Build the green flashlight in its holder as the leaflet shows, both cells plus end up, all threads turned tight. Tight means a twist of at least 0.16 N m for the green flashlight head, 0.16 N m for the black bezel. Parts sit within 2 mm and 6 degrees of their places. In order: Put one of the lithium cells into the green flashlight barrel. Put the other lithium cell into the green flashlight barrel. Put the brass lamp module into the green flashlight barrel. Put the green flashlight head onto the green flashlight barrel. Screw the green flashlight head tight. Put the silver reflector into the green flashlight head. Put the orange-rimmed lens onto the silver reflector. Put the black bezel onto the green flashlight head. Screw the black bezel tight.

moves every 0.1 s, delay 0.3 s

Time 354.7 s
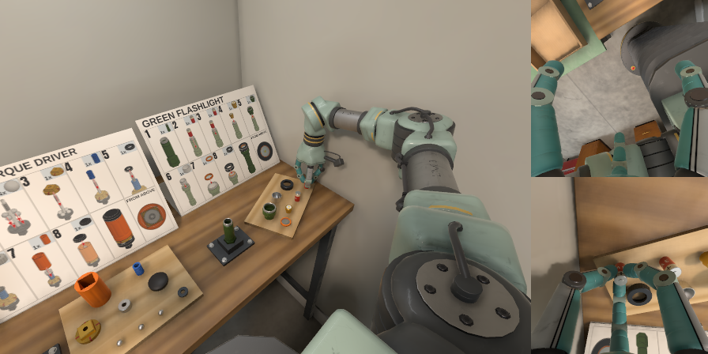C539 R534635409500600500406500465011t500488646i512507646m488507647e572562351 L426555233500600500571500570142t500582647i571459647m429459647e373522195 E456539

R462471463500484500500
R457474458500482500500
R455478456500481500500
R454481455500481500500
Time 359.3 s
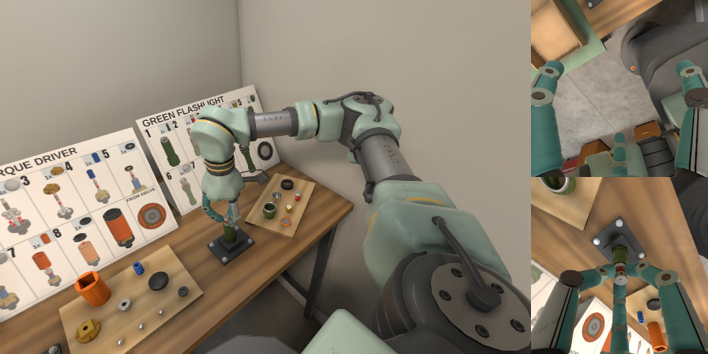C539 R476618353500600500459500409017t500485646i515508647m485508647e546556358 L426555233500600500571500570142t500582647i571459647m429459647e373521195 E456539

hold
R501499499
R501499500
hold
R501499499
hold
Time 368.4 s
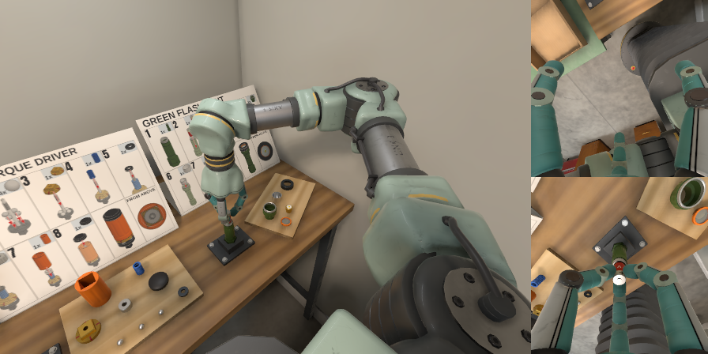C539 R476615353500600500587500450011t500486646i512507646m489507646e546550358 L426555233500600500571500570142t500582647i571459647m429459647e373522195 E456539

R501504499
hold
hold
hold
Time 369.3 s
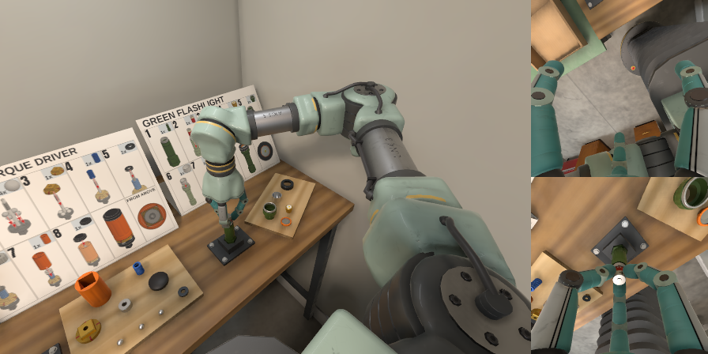C539 R476618353500600500586500450011t500486646i512507646m489506646e546552358 L426555233500600500571500570142t500582647i571459647m429459647e373522195 E456539

Rt500496500i503502500m497502500
Rt500495500i505503500m495503500
hold
Rm496502500
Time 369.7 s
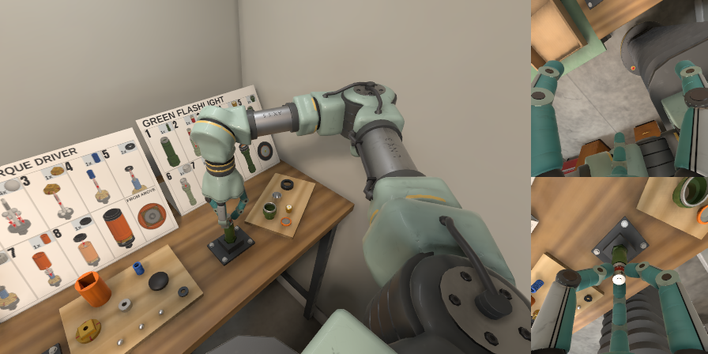C539 R476618353500600500586500448017t500483646i514508646m487508646e546552358 L426555233500600500571500570142t500582647i571459647m429459647e373522195 E456539

R501495499t500496500i504502500m495503500
R501489499500498500500
R506487502500497500500
R516489509500497500500
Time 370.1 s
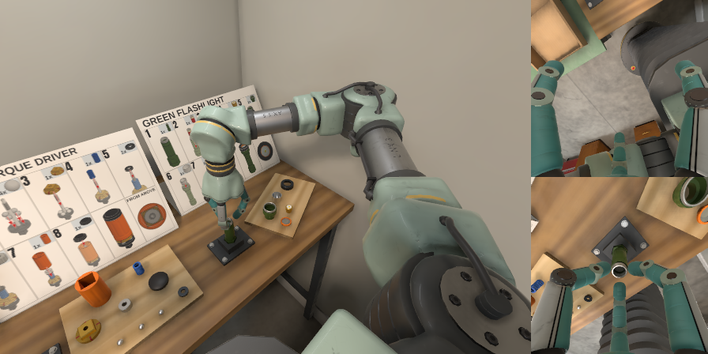C539 R476618353500600500586500448027t500478646i519511646m482511646e546552358 L426555233500600500571500570142t500582647i571459647m429459647e373522195 E456539

R529497518500496500500
R542505527500494500500
R549511533500493500500
R553514536500492500500
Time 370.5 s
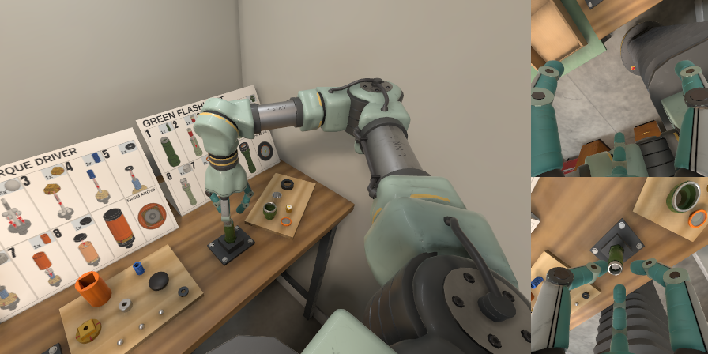C539 R479615355500600500587500451034t500475646i521512646m478513646e548550358 L426555233500600500571500570142t500582647i571459647m429459647e373522196 E456539

R553516536501492500500
R553517535501491500500
R549517532501492499500
R544516529500493499500
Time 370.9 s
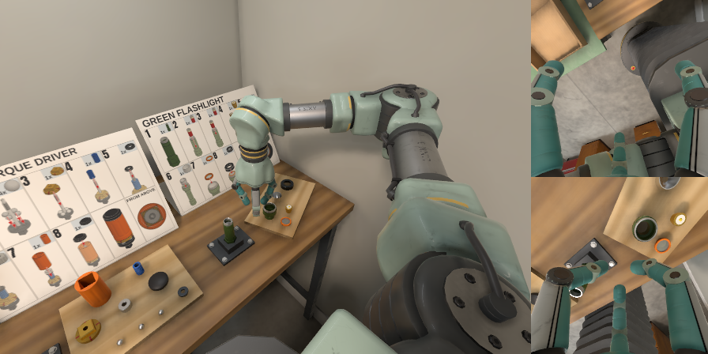C539 R495619366500600499591500458034t500475646i521512646m478513646e562552355 L426555233500600500571500570142t500582647i571459647m429459647e373522195 E456539

R535514523500494500500
R526512517500495500500
R517508510501497500500
hold
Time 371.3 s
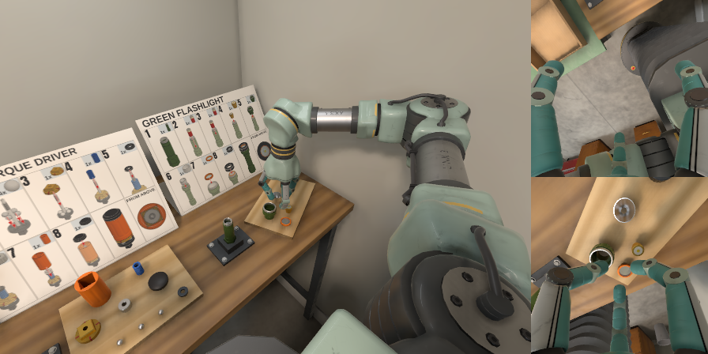C539 R511625378500600499594500467034t500475646i521512646m478513646e574554350 L426555233500600500571500570142t500582647i571459647m429459647e373522195 E456539

hold
hold
hold
hold
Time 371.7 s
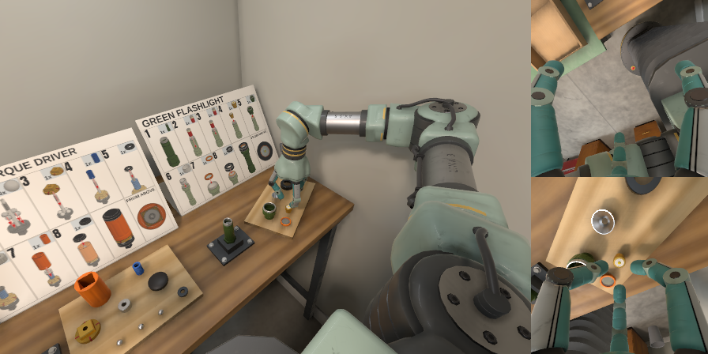C539 R516628381500600500595500470034t500475646i521512646m478513646e578556348 L426555233500600500571500570142t500582647i571459647m429459647e373522195 E456539

hold
hold
R499498498
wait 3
R500503499
R501509499
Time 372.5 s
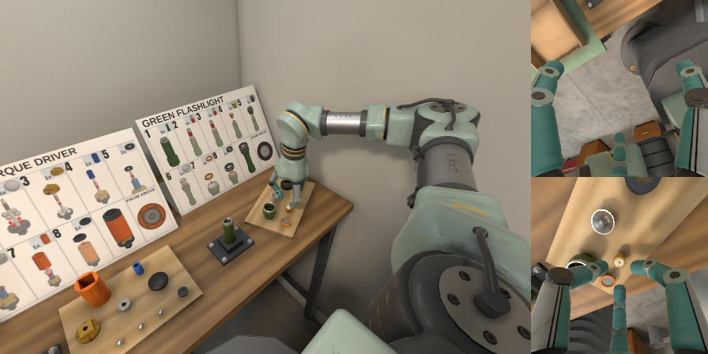C539 R516628381500600500595500470034t500475646i521512646m478513646e578556348 L426555233500600500571500570142t500582647i571459647m429459647e373522195 E456539

R501516499
R500520499
R500520499
R500516499t500503500i497499500m503498500
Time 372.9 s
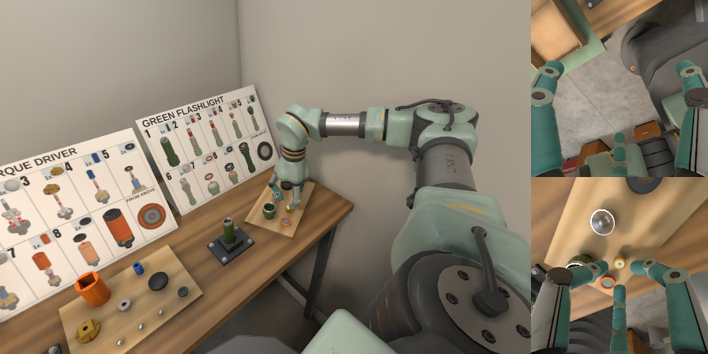C539 R516630382500600500595500470034t500475646i521512646m478513646e578556349 L426555233500600500571500570142t500582647i571459647m429459647e373522195 E456539

R500511498t500504500i497498500
R500506498t500504500m503498500
R500503498t500504500i497498500m504498500
Rt500504500i497498500m504498500
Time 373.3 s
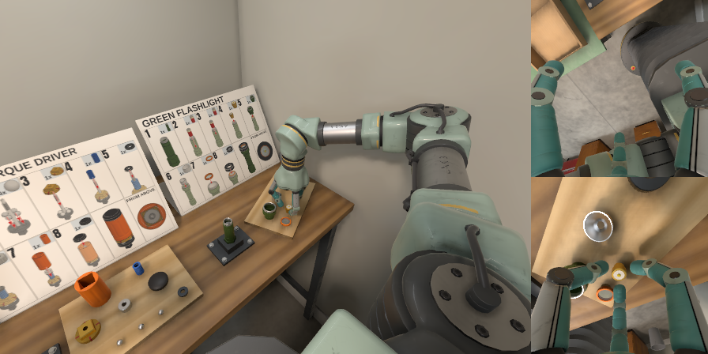C539 R517636382500600500595500470033t500476646i521512646m479513646e576558349 L426555233500600500571500570142t500582647i571459647m429459647e373522195 E456539

Rt500504500i497498500m504498500
Rt500504500i497498500m504498500
Rt500504500i497498500m504498500
Rt500499500i496498500m499500500
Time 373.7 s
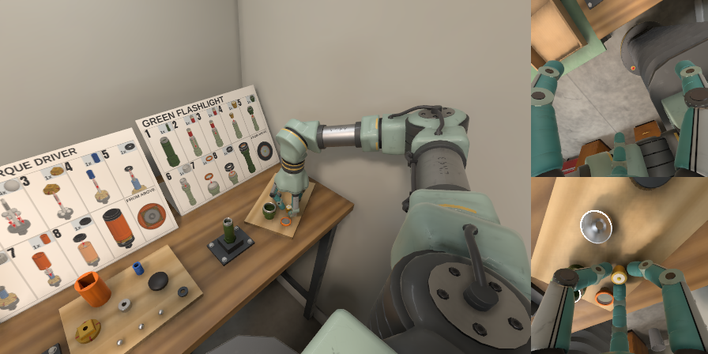C539 R517638382500600500595500470022t500481646i517510646m483510646e576559349 L426555233500600500571500570142t500582647i571459647m429459647e373522195 E456539

Rt500503499i496498498m504497498
Rt500509495i488494493m512493493
R500495499t500512494i487493492m515492491
R500491499m514492492
R498482497500499500500
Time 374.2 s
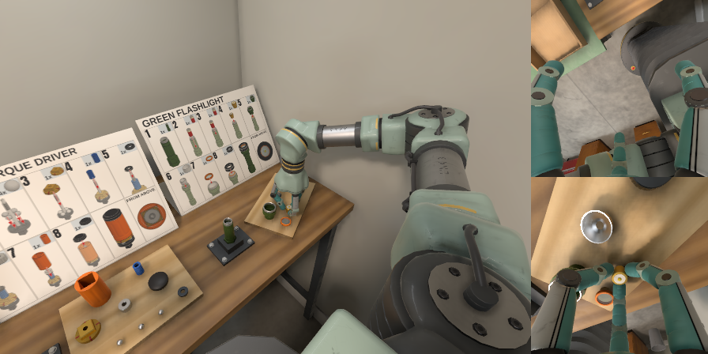C539 R517638382500600500595500470019t500483647i515508647m485509647e576559349 L426555233500600500571500570142t500582647i571459647m429459647e373522195 E456539

R495474495500498500500
R487467490500492500500m513493493e495487503 Le500501501
R477463483500483500500
R467464476500475500500
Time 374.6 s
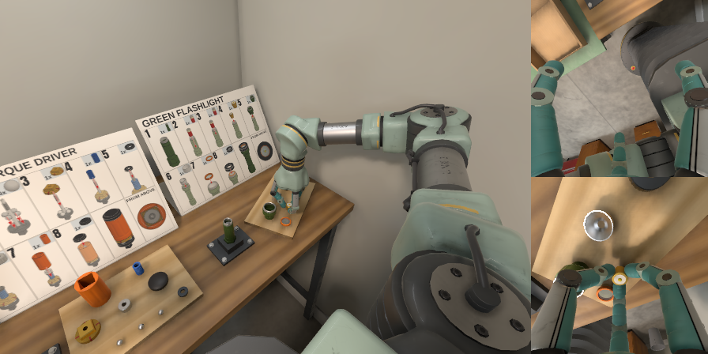C539 R516636381500600500595500470016t500485646i514508646m486508646e577558349 L426555233500600500571500570142t500582647i571459647m429459647e373522195 E456539

R460467471500471500500
R456471468500470500500
R454475466500470500500
R453478466500470500500
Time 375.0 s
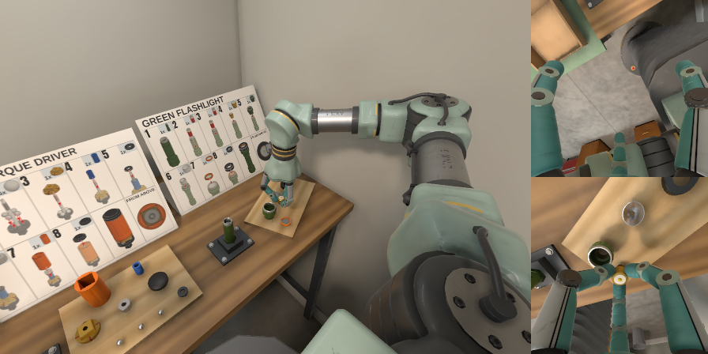C539 R508624376500600500600500491016t500485646i514508646m486508646e574554350 L426555233500600500571500570142t500582647i571459647m429459647e373522195 E456539

R452480465500470500500
R454483467500471500500
R459486470500474500500
R467491475500479500500
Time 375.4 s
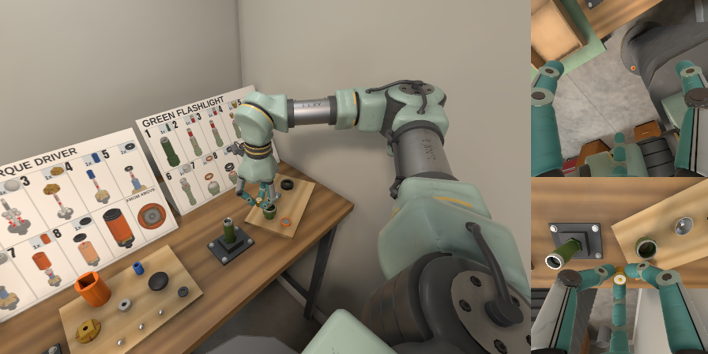C539 R492616365500600500596500526016t500485646i514508646m486508646e564550354 L426555233500600500571500570142t500582647i571459647m429459647e373522196 E456539

R475494480500484500500
R484496487500490500500
R492498493
R497498497500498501500i489492493
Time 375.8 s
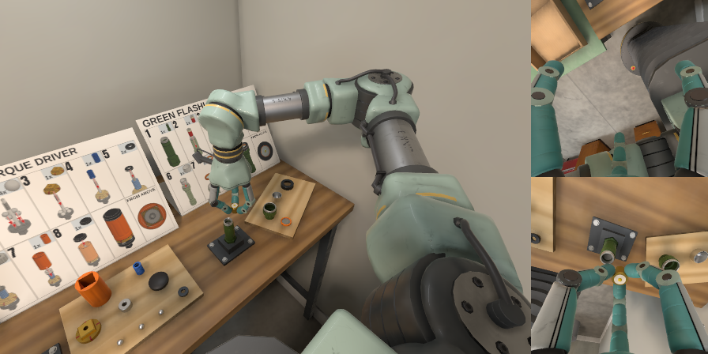C539 R479612355500600500585500553016t500485646i514508646m486508646e550546357 L426555233500600500571500570142t500582647i571459647m429459647e373522196 E456539

R500499499
hold
hold
hold
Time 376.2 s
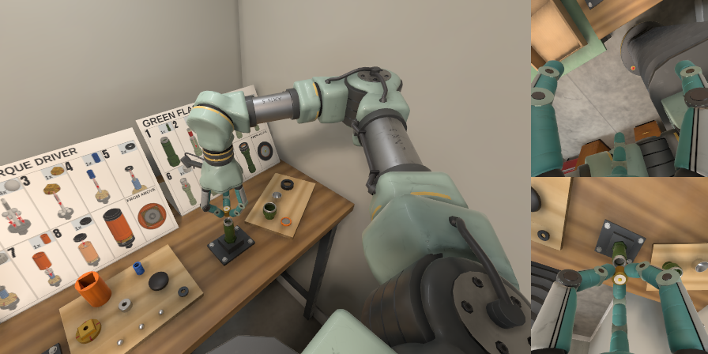C539 R476611353500600500581500559016t500485646i514508645m486508646e546545358 L426555233500600500571500570142t500582647i571459647m429459647e373522196 E456539

hold
R501499499
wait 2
R501504499
R501509498
R501512498
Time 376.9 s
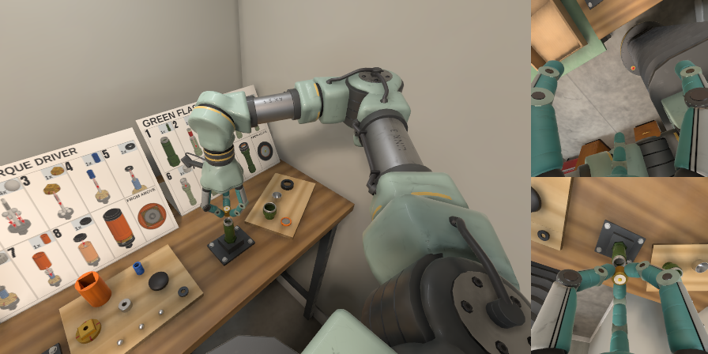C539 R476611353499600500581500559016t500485646i514508645m486508646e546545358 L426555233500600500571500570142t500582647i571459647m429459647e373522196 E456539

R500511498e496504501
R500508499e495500500
R500506499e495500500
R500505499e497504501
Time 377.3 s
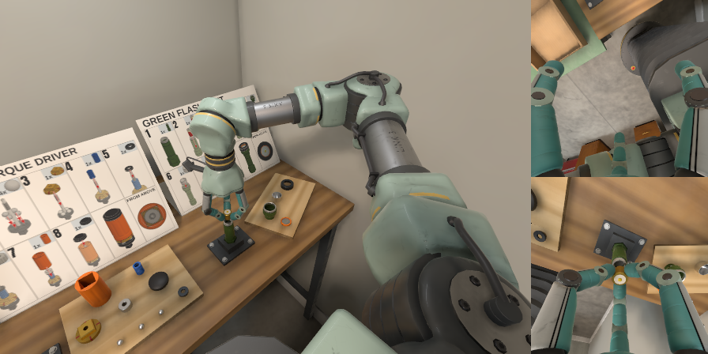C539 R476615353500600500581500559016t500485646i514508645m486508646e546547358 L426555233500600500571500570142t500582647i571459647m429459647e373522196 E456539

R500504499i488493494e497504501
R501504499
R501504499
R501502499
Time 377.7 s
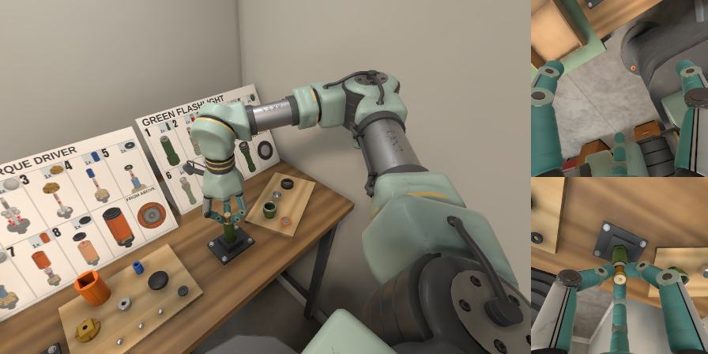C539 R476617353500600500581500559016t500485646i514508645m486508646e546546358 L426554233500600500571500570142t500582647i571459647m429459647e373521196 E456539

hold
hold
hold
R500498498500501500500t500507497i490495495m509494495
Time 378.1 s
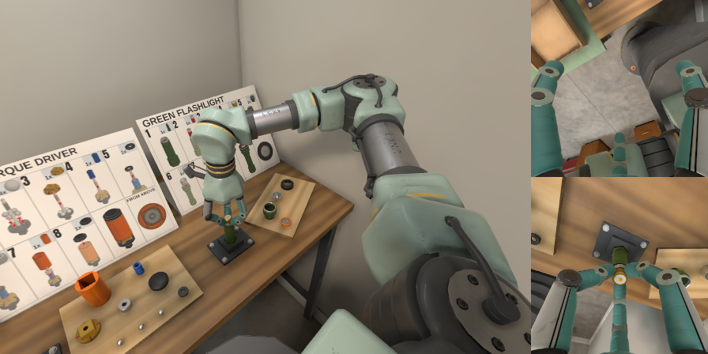C539 R476619353500600500581500559016t500485646i514508646m486508646e546548358 L426555233500600500571500570142t500582647i571459647m429459647e373522196 E456539

R500498499500503500500t500502499i497498499m503498499
Rt500499500i501500500m499500500
Rt500498500i502501500m498501500
Rt500497500i503502500m497502500
Rt500496500i504502500m497502500
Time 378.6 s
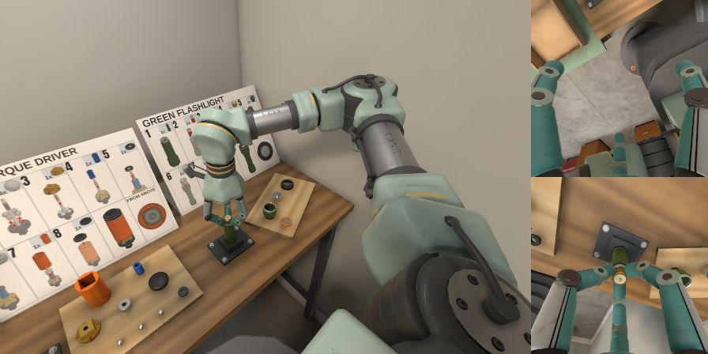C539 R476619353500600500582500558017t500484646i515508646m486508646e546548358 L426555233500600500571500570142t500582647i571459647m429459647e373522196 E456539

Rt500495500i504503500m496502500
Rm497502500
Rt500497500m497501500
R501495498500499500500t500492501i507504501m492504501
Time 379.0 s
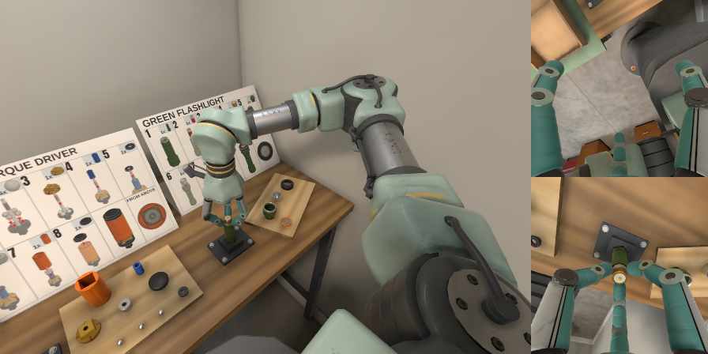C539 R476619353500600500582500557025t500480646i518510646m483510646e546548358 L426555233500600500571500570142t500582647i571459647m429459647e373522196 E456539

R501489498500498500500t500487501i511506501m489506501
R505484503500496500500
R513480510500494500500m494504500
R525486521500489500500
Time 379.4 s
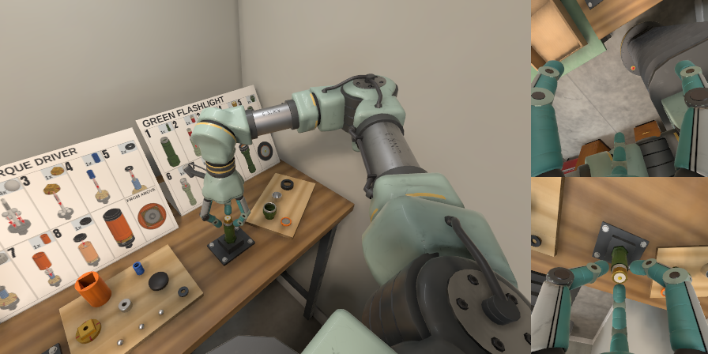C539 R476618353500600500582500557037t500474647i523513646m477513647e546548358 L426555233500600500571500570142t500582647i571459647m429459647e373522196 E456539

R536496531500481500500
R544510537500474499500
R546520539500470500500
R543526536501470500500
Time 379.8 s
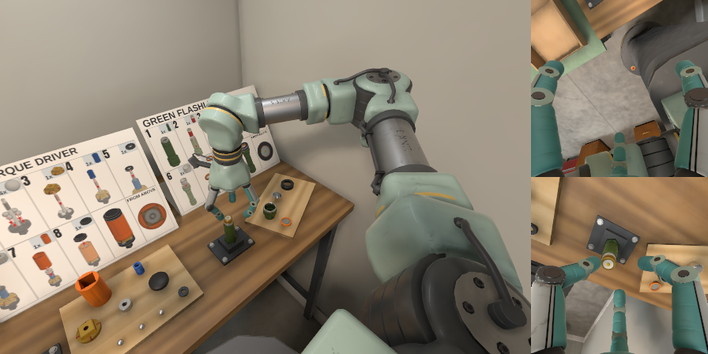C539 R481613358499600500576501565055t500464647i531517647m470518647e550545357 L426555233500600500571500570142t500582647i571459647m429459647e373522196 E456539

R537528531501473500500
R528525523501478500500
R520520516501483499500
R512513509501489500500
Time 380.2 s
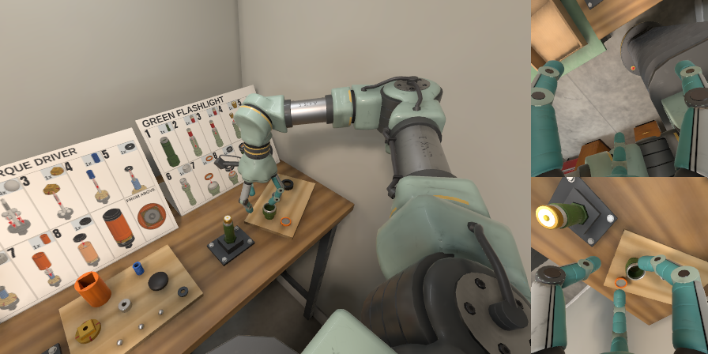C539 R495620371499600499550501586055t500464647i531518647m469518647e562548354 L426555233500600500571500570142t500582647i571459647m429459647e373522196 E456539

R506507504
R502502500500498500500
R501499499
hold
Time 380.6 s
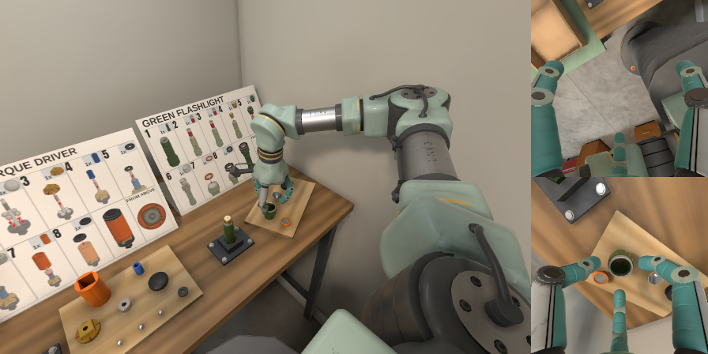C539 R502627377500600500533500594055t500464647i531518647m469518647e567551353 L426555233500600500571500570142t500582647i571459647m429459647e373522196 E456539

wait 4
R499497498
hold
hold
hold
R499505499
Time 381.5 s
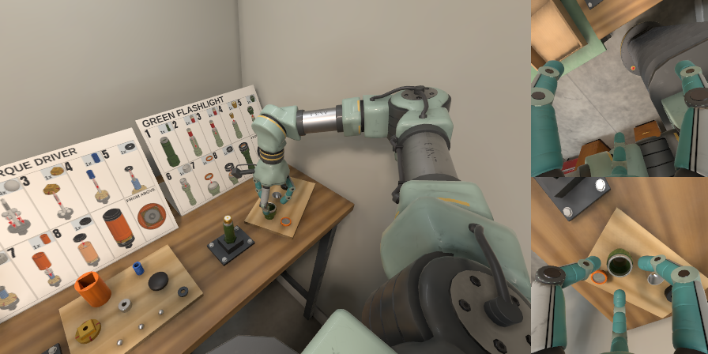C539 R503628377500600500532500595055t500464647i531518647m469518647e567552353 L426555233500600500571500570142t500582647i571459647m429459647e373522196 E456539

R499512500
R499517499
R499517499t500505500i496498500m504498500
R499513499t500506500i495497500m505497500
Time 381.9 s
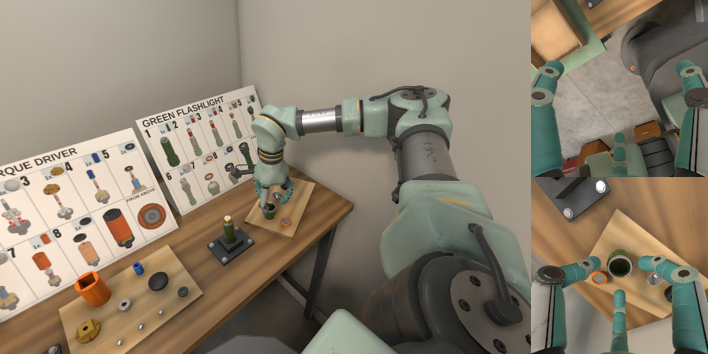C539 R502628377500600500532500595055t500464647i531518647m469518647e567552353 L426555233500600500571500570142t500582647i571459647m429459647e373522196 E456539

R500508498t500506500
R500503498t500506500i495497500m505497500
Rt500506500i495497500m505497500
Rt500506500i495497500m505497500
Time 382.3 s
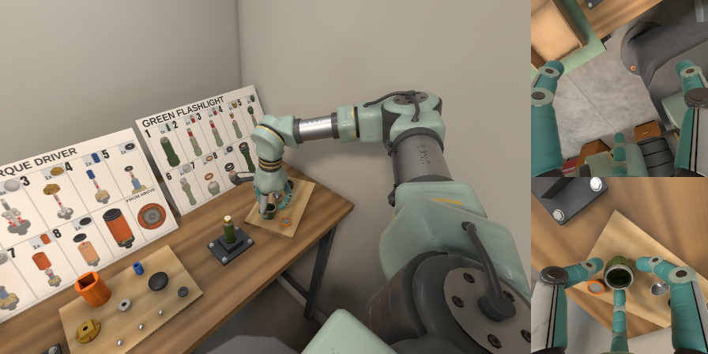C539 R502634377500600500532500595047t500469647i528516647m473516647e565554354 L426555233500600500571500570142t500582647i571459647m429459647e373522196 E456539

Rt500501500i495497500m505497500
Rt500504498i496498498m504497498
Rt500509496i490494495m510494495
R501496499t500514494i484491492m516491492
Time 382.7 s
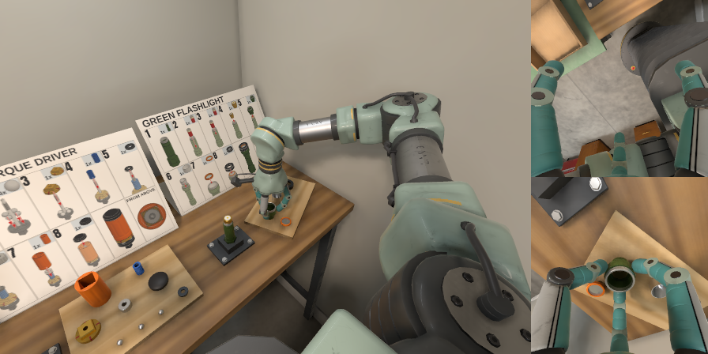C539 R502635377500600500532500595038t500474647i524513647m476514647e565554354 L426555233500600500571500570142t500582647i571459647m429459647e373522196 E456539

R501491499t500515494i483490492m517490492
R498483497500499500500
R495474494500498500500
R488465488500493500500t500513495
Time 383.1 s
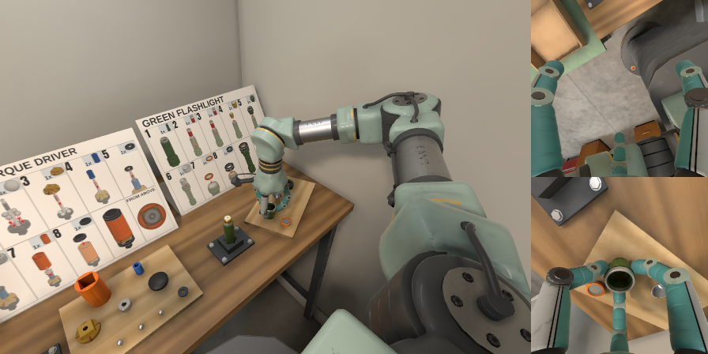C539 R502635377500600500532500595035t500475646i522513646m478513646e565554354 L426555233500600500571500570142t500582647i571459647m429459647e373522196 E456539

R481458481500485500500
R473455475500478500500
R469455471500475500500e478473504
R466457468500474500500e471474505
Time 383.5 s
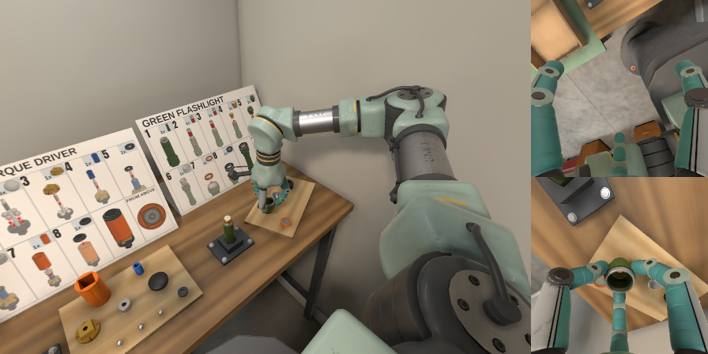C539 R500626375500600500528500596035t500476646i522513646m477513646e566552354 L426555233500600500571500570142t500582647i571459647m429459647e373522196 E456539

R464461466500473500500e469473504
R464469466500475500500e464481505
R466481468500477500500e465485504
R472493472500482500500e469493504
